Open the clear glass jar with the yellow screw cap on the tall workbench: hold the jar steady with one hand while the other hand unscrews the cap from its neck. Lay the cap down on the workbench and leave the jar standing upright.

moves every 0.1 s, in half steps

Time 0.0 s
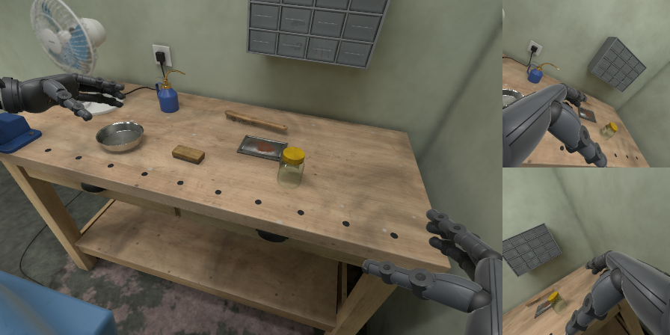C539 R554569297460539583586484549096t517487622i529606624m506607625r482607621e540630226 L425563374595530487487498401096t517513622i529394624m506393625r482393621e325608348

R498498499 L498498499
hold
Lr501511502
Lr504542495
Lr505562468
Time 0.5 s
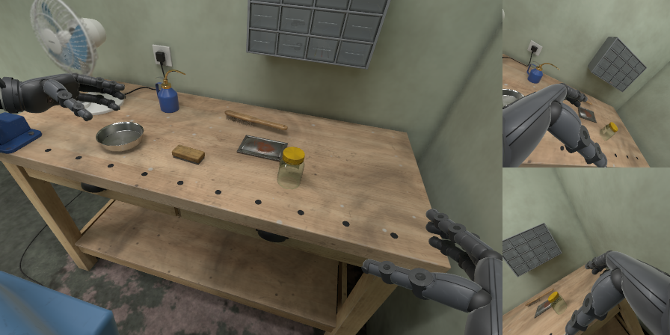C539 R554569297460539583586484549096t517487622i529606624m506607625r482607621e540630226 L425563374594530487487498401096t517513622i529394624m506393625r485425620e325608348

Lr503550450
Lr501522458
hold
Lr500501493
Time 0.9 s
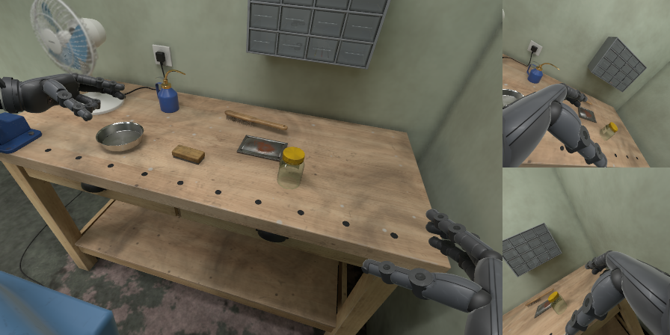C539 R554569297460539583586484549096t517487622i529606624m506607625r482607621e540630226 L425563374595530487487498401096t517513622i529394624m506393625r487461571e325608348

Lr500499495
R497502508
R493510522502502501500
R489526550503504502500
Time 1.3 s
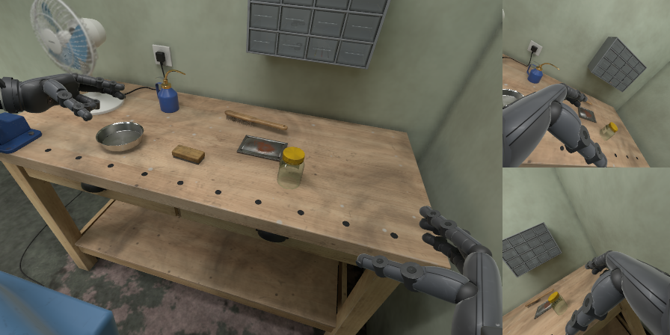C539 R553571301461538584587485548096t517487622i529606623m506607625r482607621e539631227 L425563374595530487487498401096t517513622i529394624m506393625r487460567e325608348

R485544577504506505500
R484554596505506506500
R480558604505508506500
R479560605505510506500
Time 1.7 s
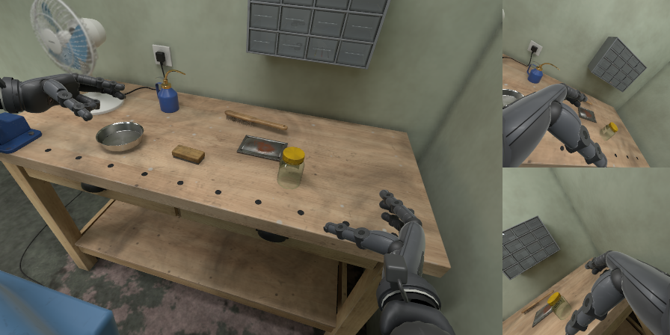C539 R549584323463534587590488543096t517487622i529606623m506607625r482607621e534638231 L425563374594530487487498401096t517513622i529394624m506393625r487460567e326608348

R479562605505510506500
R481562606507510508500e463540565
R481562606507510511500e450544578
R481564606507512511500
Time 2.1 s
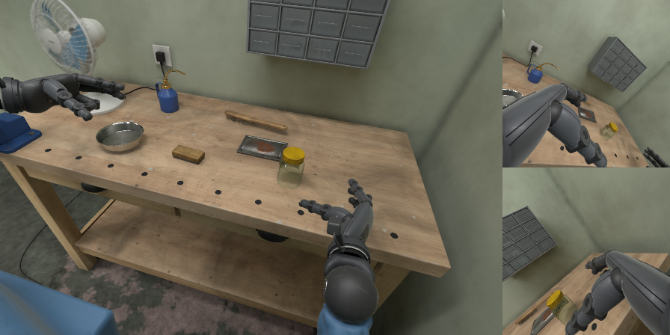C539 R546598347467527591593492536096t517487622i529606623m506607625r482607621e525646243 L425563374595530487487498401096t517513622i529394624m506393625r487460567e326608348

R479564605507514511500
R478562597507514511500
R479556585509514512500e424522562
R484544563507510511500e455510538
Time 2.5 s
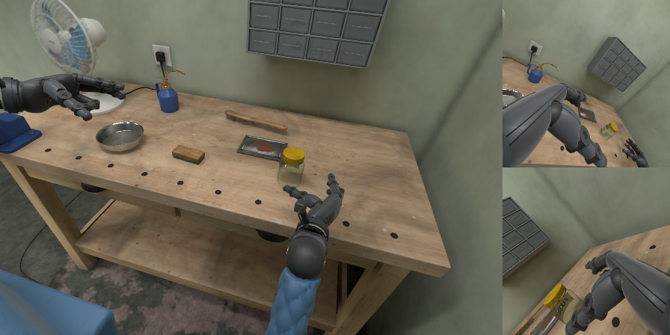C539 R541611368474519595596499526096t517487622i529606623m506607625r482607621e509653259 L425563374595530487487498401096t517513622i529394624m506393625r487460567e325608348

R489528540504506505500e488502516
R495514519502504501500e502498507
hold
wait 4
R501496496
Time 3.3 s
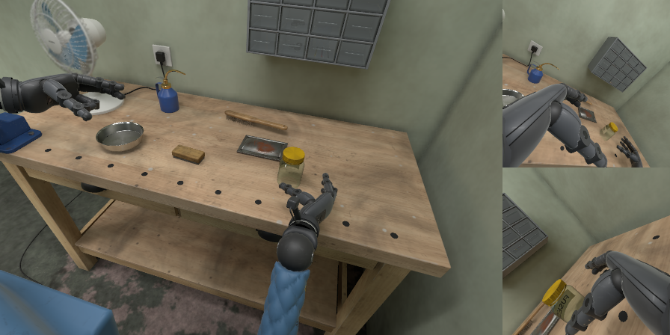C539 R540614372476518596597499524096t517487622i529606623m506607625r482607621e507653261 L425563374595530487487498401096t517513622i529394624m506393625r487460567e325608348

R502496494
hold
hold
hold
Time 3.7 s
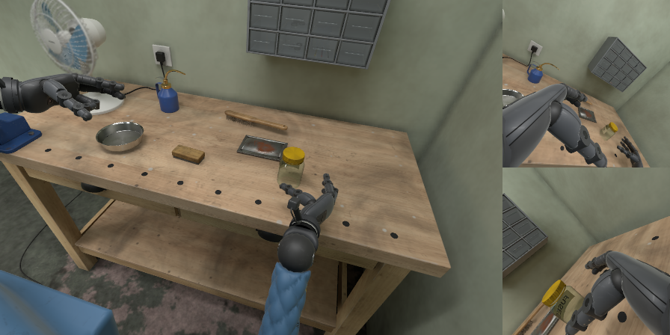C539 R541614372477518596597499524096t517487622i529606623m506607625r482607621e508653260 L425563374595530487487498401096t517513622i529394624m506393625r487460567e325608348

R495504516t500504501i500496501m500495500r500495500
R489512537e502496524
R483518558i500495501m500495500r500495500e505492536
R480518571t500504501m500499500r500496500e504488551
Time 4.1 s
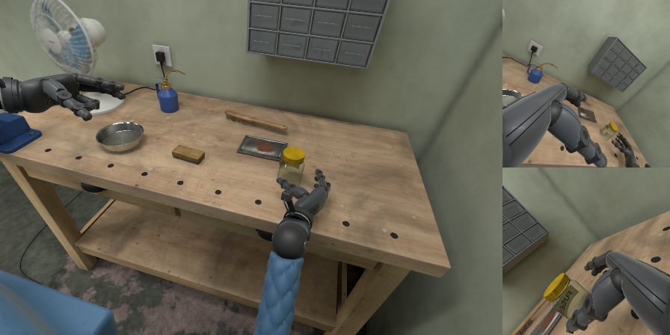C539 R538618382476518596597499524093t517491623i529600625m506602625r483601621e508652265 L425563374595530487487498401096t517513622i529394624m506393625r487460567e325608348

R479512572t500511502i500495501m500498500e504486554
R481506564t500504501i500498500m500498500e508484549
R488502544t500504500i500496500m500495500r500495500e505486536
R494498524m500495500
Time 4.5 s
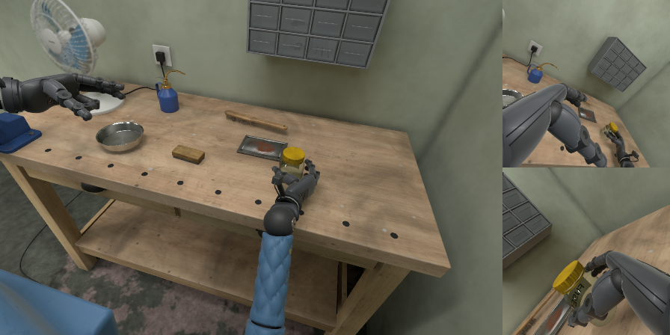C539 R535619395477518596597499524082t517498624i528596625m506598625r483596621e509649275 L425563374595530487487498401096t517513622i529394624m506393625r487460567e325608348

R495498509t500502499i500497499m500495500r500496500
Rt500503500i500499500m500499500r500498500
Rt500517501i499491501m500495500
Rt500503500i500496500m500495500r500496500
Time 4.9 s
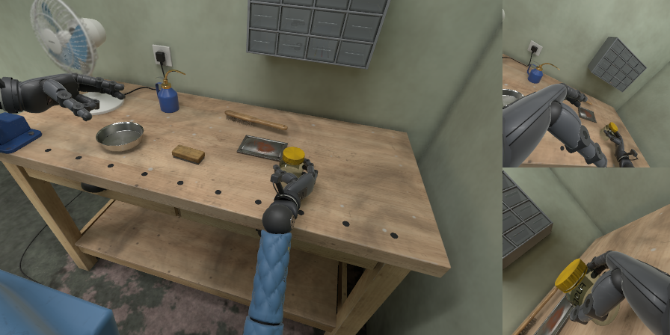C539 R534620395476518596597499524067t517507625i527590626m506593625r483593621e508649276 L425563374595530487487498401096t517513622i529394624m506393625r487460567e325608348

Rt500504499i499492499m500490500r501491500
Rt500500499i500501500m500499500r500495500
Rt501515500i500494501m500497500
R500496497t501529497i499487500m500494499r500496500
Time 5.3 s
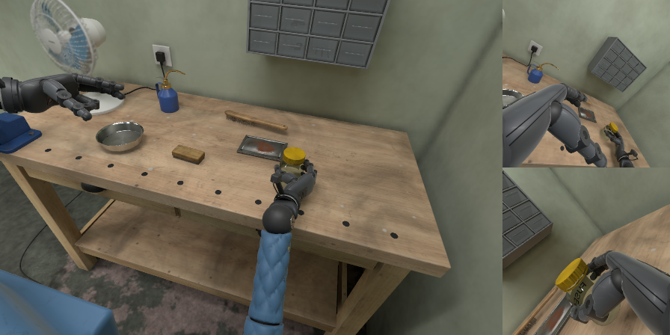C539 R534620395476518596597499524063t517509624i527587625m506589625r484589621e508649276 L425563374595530487487498401096t517513622i529394624m506393625r487460567e325608348

Rt502533495i499484499m500492499r500494500
Rt502534493i499480498m500488499
Rt502535493m500487499
hold
hold
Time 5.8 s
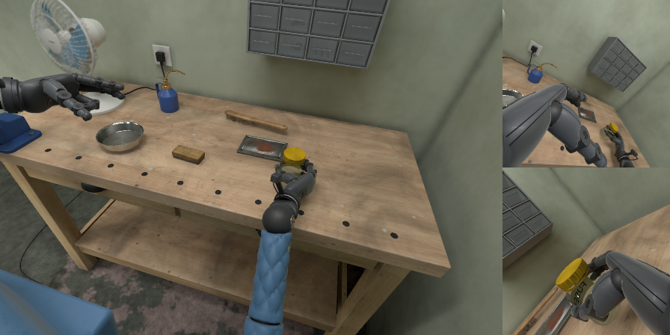C539 R534619395477518596597499524060t517509624i527585625m506587625r484588621e508649276 L425563374595530487487498401096t517513622i529394624m506393625r487460567e325608348

Rr500494500
R500496497 Lt500497501i500502501m500503500
R497482498 L504498498504504505500t500495501i500504501m500505500
R487468497502498501500e513492510 L512500501510512513500t500495501i500504501m500505500
R454460494502492501500e519492505 L522504507518520522500t500496501i499506500m500505500
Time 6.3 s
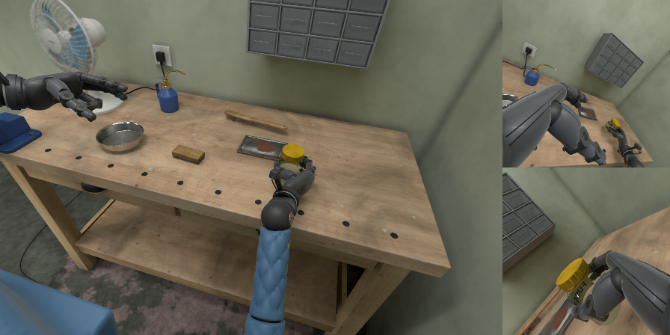C539 R532615395475518595597500525059t516510624i527585625m506586625r484589621e509648277 L427564374591537483481502402093t517508623i529399625m506398625r487460567e326606349

R419462490500486500500e506496505 L529506512525528530500t500494501i500502500m500502500
R399474490498484499500e486502505 L531510512529532535500t500485502i500506501m500506500r500500498
R391482491498482499500e493502502 L532514515530532536500t500497500i500502500m500502500r500500499
R389490490498480499500e500500503 L533516513532534537500t500503499i500501500r500500501
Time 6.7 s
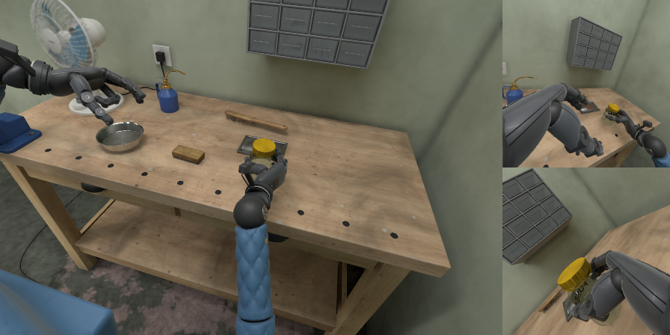C539 R508611393463519591593500537059t516510624i527585625m506586625r484589621e509649277 L433568378572564474455514412079t517499624i528404625m506403625r487460566e333598355

R390494488498480499500e495500506 L533518513531534539500i500498500r500500501
R389494490498480499500e500496510 L532520515532534537500
R389496490498480499500e492496514 L532522515532534537500
R389498490498480499500e497494518 L532526515532532537500t500501500
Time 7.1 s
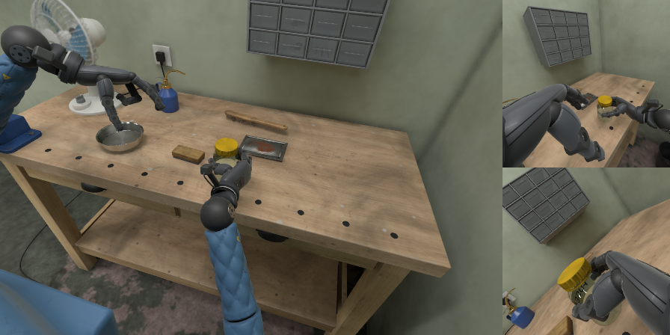C539 R483611391451521584586500551059t516510624i527585625m506586625r484589621e507649279 L440575381542587476429516431085t517504623i528402625m506402625r487460567e344589361

R389498490498480499500e499490524 L529530515532532537500
R391498491498480499500t504535492m500490498r500493500e502486530 L529532515532534537500
R391498491497480500500e503482535 L527534514530534536500
R402500490498482499500e503480535 L523532513527530534500
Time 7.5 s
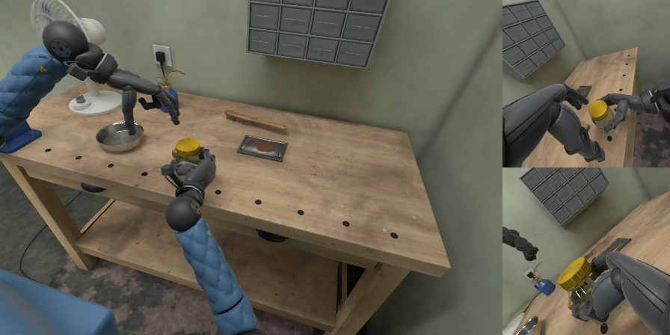C539 R458611389439522576578500563059t517510624i527585625m506586624r484589621e506646285 L445583386511599491411506455086t517505623i528402625m506402625r487460567e356582364

R416500491498484499500e509478535 L519528512524524528500
R442498493500488500500e504484528 L515524509515514517500
R466498494500494500500e495494514 L509518507506506505500
R484498498 L503510502
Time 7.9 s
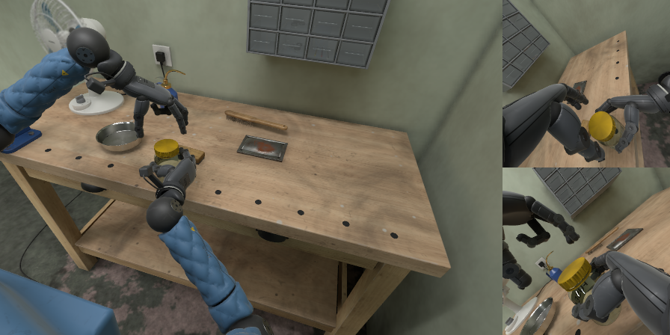C539 R447612388434522572574500568059t517510624i527585625m506586624r484588621e506643290 L447589389500600500407500464086t517505623i528402625m506402625r487460567e361580364

R494496498
R500496497
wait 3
L501494496
hold
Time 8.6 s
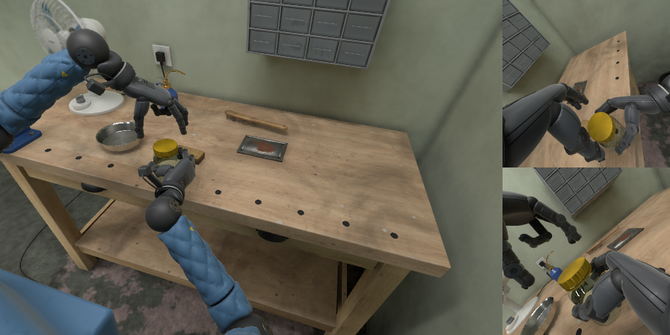C539 R446612388434522572573500568059t517510624i527585625m506586624r484589621e506643290 L447589389500600500407500464086t517505623i528402625m506402625r487460567e361580364

L501494496
hold
hold
hold
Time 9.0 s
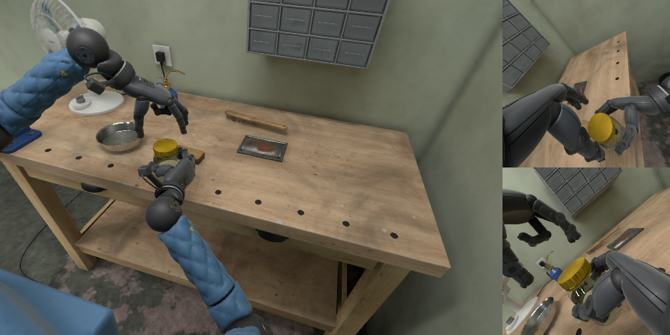C539 R446612388434522572573500568059t517510624i527585625m506586624r484589621e506643290 L448588388500600500407500464086t517505623i528402625m506402625r487460567e361580364

L502510494502500501500t500494500i500503499m500505500
L503524492500500503500
L503536492500500503500t500495500i500503500m500505500
L503540492502500504500t500499500i500502500m500501500
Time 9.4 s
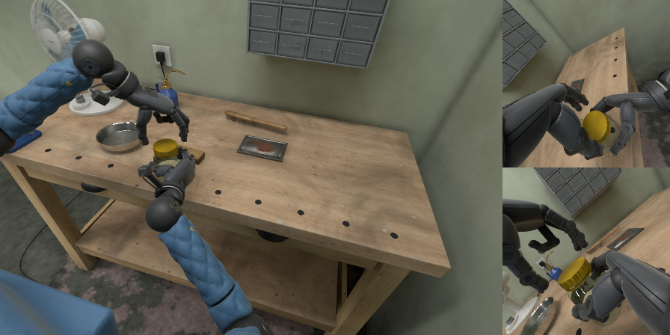C539 R446612388434523572573500568059t517510624i527585625m506586624r484589621e506643290 L448595387499600500407499464076t517499624i528406625m506407625r487460567e361582364

L502530494t500491501i500506501m500504500r500500499
L500516497t500498500i500502500m500502500r500500501
L498506499t500496500i500502500m500502500r500499500
Lt500487499i500507500m500507499r500500498
